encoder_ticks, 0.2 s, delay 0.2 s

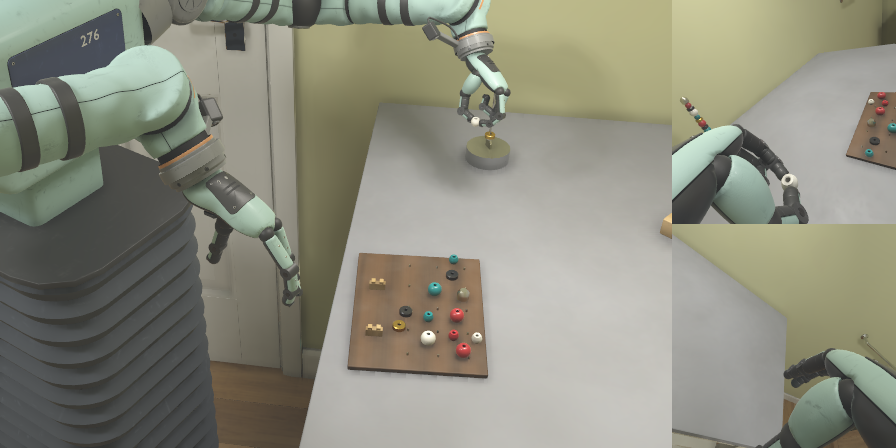R joints 100 67 -79 118 -135 90 -129, 483 -145 309, 0 0 -100, 100 0 0, 81, tips 13 -10 103, 18 89 104, 3 90 105. L joints 6 67 11 84 119 -80 15, 439 491 155, -4 -42 -91, -100 9 0, 4, tips 15 -27 91, 15 -49 92, 6 -38 53. Torso joints 316. Base. Camera 923 -671 875, -44 67 -60, 84 55 0
3191,2805,1146,3387,512,3072,580,81,13,-10,103,18,89,104,3,90,105,2116,2811,2172,3003,3399,1132,2214,4,15,-27,91,15,-49,92,6,-38,53,316,0,0,2048

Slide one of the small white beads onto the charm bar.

3190,2805,1146,3387,511,3071,579,81,13,-10,103,18,89,104,3,90,105,2028,2868,2272,2932,3384,1180,2263,0,15,-31,89,16,-44,90,6,-38,54,316,0,0,2048
